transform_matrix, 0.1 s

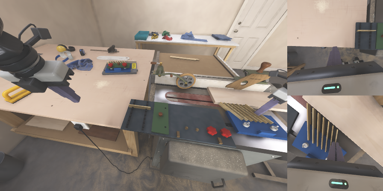R 459 -619 955, 2 1 -100, 36 -93 0, 3. L 408 260 1113, 31 0 -95, 0 -100 0, 0. Base. Head 0 44. Camera 153 0 1376, 72 0 -69, 0 -100 0
right matrix: 0.932 0.363 0.019 0.459 0.363 -0.932 0.007 -0.619 0.020 0.001 -1.000 0.955; gripper: 0.003
left matrix: 0.951 0.003 0.309 0.408 0.004 -1.000 -0.003 0.260 0.309 0.004 -0.951 1.113; gripper: 0.000
base: 0.000 0.000 0.000
head: -0.001 0.767

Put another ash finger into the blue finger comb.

right matrix: 0.932 0.363 0.006 0.459 0.362 -0.932 0.005 -0.619 0.007 -0.002 -1.000 0.951; gripper: 0.000
left matrix: 0.951 0.003 0.310 0.408 0.004 -1.000 -0.003 0.260 0.310 0.004 -0.951 1.113
head: 0.001 0.767
